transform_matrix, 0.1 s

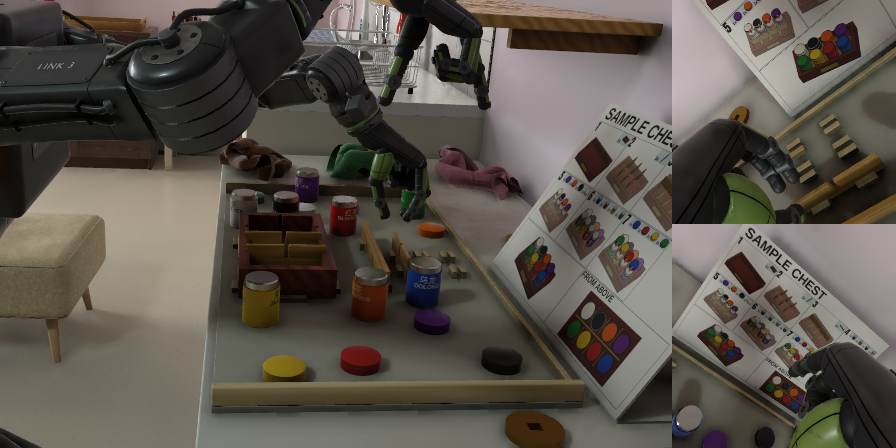R 580 -182 1072, 0 0 -100, 100 0 0, 72, tips 15 -12 123, 15 105 124, 6 43 75, -10 40 66, -21 39 60. L 592 24 868, -1 0 -100, -100 0 1, 17, tips 15 -31 124, 24 -63 125, 6 -62 125, -10 -40 66, -22 -39 59. Base. Camera 347 -1031 1208, 14 94 -32, 99 -12 6
right matrix: 0.000 1.000 -0.002 0.580 1.000 0.000 0.000 -0.182 0.000 -0.002 -1.000 1.072; gripper: 0.072; thumb: 0.015 -0.012 0.123; index: 0.015 0.105 0.124; middle: 0.006 0.043 0.075; ring: -0.010 0.040 0.066; little: -0.021 0.039 0.060
left matrix: 0.002 -1.000 -0.005 0.592 -1.000 -0.002 0.003 0.024 -0.003 0.005 -1.000 0.868; gripper: 0.017; thumb: 0.015 -0.031 0.124; index: 0.024 -0.063 0.125; middle: 0.006 -0.062 0.125; ring: -0.010 -0.040 0.066; little: -0.022 -0.039 0.059
base: 0.000 0.000 0.000

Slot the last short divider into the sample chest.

right matrix: 0.000 1.000 -0.003 0.580 1.000 0.000 0.000 -0.182 0.000 -0.003 -1.000 1.072; index: 0.015 0.106 0.124; middle: 0.006 0.044 0.075
left matrix: 0.000 -1.000 -0.005 0.593 -1.000 0.000 0.003 0.023 -0.003 0.005 -1.000 0.865; middle: 0.006 -0.063 0.125; little: -0.021 -0.040 0.058
